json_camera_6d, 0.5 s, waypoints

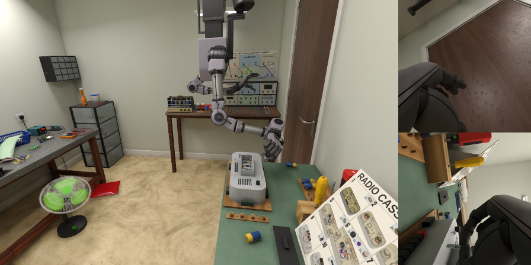R 314 129 949, -66 75 -7, 17 6 -98, 0, tips 16 38 108, 21 51 109, 5 45 65, -12 42 58, -28 39 53. L 463 -407 1616, 95 22 -23, -14 93 33, 96, tips 15 12 123, 26 -105 124, 5 -106 125, -16 -106 122, -40 -102 103. Base. Camera 590, -4 -93 -35
{"right": {"position": [0.314, 0.129, 0.949], "rotation": [0.735, 0.657, 0.168, 0.171, 0.061, -0.983], "gripper": 0.000, "thumb": [0.016, 0.038, 0.108], "index": [0.021, 0.051, 0.109], "middle": [0.005, 0.045, 0.065], "ring": [-0.012, 0.042, 0.058], "little": [-0.028, 0.039, 0.053]}, "left": {"position": [0.463, -0.407, 1.616], "rotation": [-0.291, 0.285, -0.913, -0.136, 0.932, 0.334], "gripper": 0.096, "thumb": [0.015, 0.012, 0.123], "index": [0.026, -0.105, 0.124], "middle": [0.005, -0.106, 0.125], "ring": [-0.016, -0.106, 0.122], "little": [-0.040, -0.102, 0.103]}, "base": [0.000, 0.000, 0.000]}

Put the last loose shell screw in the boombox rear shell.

{"right": {"position": [0.294, 0.076, 0.981], "rotation": [0.501, 0.833, 0.233, 0.359, 0.045, -0.932], "gripper": 0.000, "thumb": [0.016, 0.041, 0.107], "index": [0.021, 0.048, 0.107], "middle": [0.005, 0.045, 0.065], "ring": [-0.011, 0.042, 0.058], "little": [-0.027, 0.038, 0.053]}, "left": {"position": [0.463, -0.407, 1.616], "rotation": [-0.292, 0.286, -0.913, -0.136, 0.932, 0.336], "gripper": 0.096, "thumb": [0.015, 0.012, 0.123], "index": [0.026, -0.105, 0.124], "middle": [0.005, -0.106, 0.125], "ring": [-0.016, -0.106, 0.122], "little": [-0.040, -0.102, 0.103]}, "base": [0.000, 0.000, 0.000]}
